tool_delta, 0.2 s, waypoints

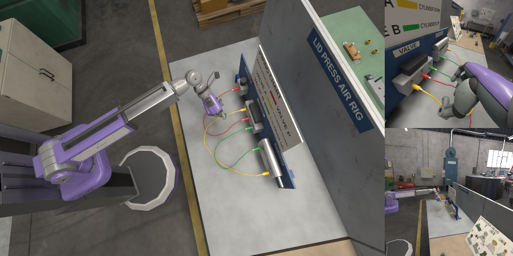R 22 830 352, 43 90 10, 24 0 -97, 22, tips 16 20 106, 16 76 105, 6 36 86, -8 31 77, -18 33 68. Base. Camera 980, -15 94 30, 99 16 0

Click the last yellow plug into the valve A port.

R495500492500500500499t500500500i500500499m500500500r500500500l500500503 B500500500
